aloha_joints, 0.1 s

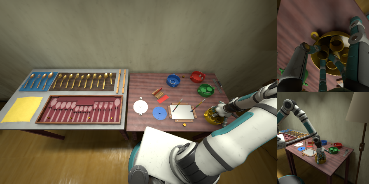R joints 34 41 111 3 14 -135, 511 -304 40, 20 -12 -97, -13 98 -15, 32, tips 0 -24 147, 101 -33 139, 14 19 147, -14 19 147, -100 -32 140. Torso joints 655. Base. Camera 8 208 847, 51 18 -84, 32 -95 0
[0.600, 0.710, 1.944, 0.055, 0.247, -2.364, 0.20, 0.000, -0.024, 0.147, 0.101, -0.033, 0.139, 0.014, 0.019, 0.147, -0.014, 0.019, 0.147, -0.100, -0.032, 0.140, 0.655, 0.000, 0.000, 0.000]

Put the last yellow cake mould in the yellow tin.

[0.600, 0.713, 1.944, 0.055, 0.246, -2.363, 0.21, 0.000, -0.025, 0.146, 0.100, -0.033, 0.139, 0.014, 0.020, 0.147, -0.015, 0.020, 0.147, -0.100, -0.032, 0.140, 0.655, 0.000, 0.000, 0.000]
